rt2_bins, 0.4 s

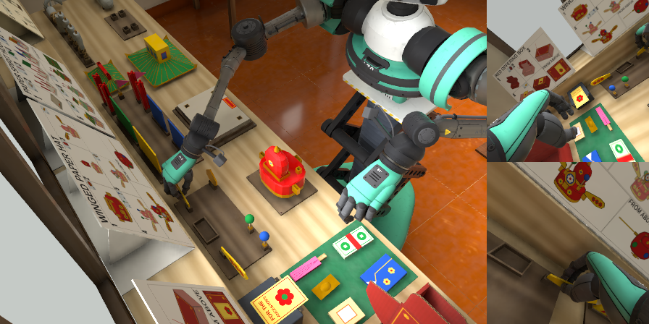R 716 -100 50, 5 0 -100, 100 0 5, 0, tips 15 40 124, 23 55 125, 5 54 125, -10 40 62, -21 39 56. L 486 311 265, 6 1 -100, -100 0 -6, 21, tips 15 -29 124, 24 -65 125, 6 -65 125, -10 -40 66, -21 -39 60. Base. Camera 921 594 1057, -32 -53 -79, -82 57 -5

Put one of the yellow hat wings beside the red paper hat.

0 128 128 140 128 128 128 255 128 128 128 128 128 128 128 128 128 128 129 125 127 128 126 128 128 128 128 128 128 198 128 128 128 128 128 128 128 128 128 128 128 128 128 128 128 128 128 128
